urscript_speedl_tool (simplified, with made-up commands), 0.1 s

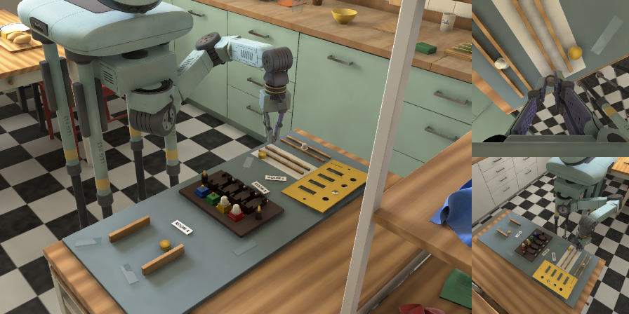R 127 708 1284, 1 100 0, -98 1 -22, 14. Base. Camera 770, 1 53 85, 100 -1 0

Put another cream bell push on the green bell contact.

speedl(in_tool([0.102, 0.083, -0.122, 0.01, 0.01, 0.41]), a=5)
rq_move(238)
set_base([0.000, 0.000, 0.00])
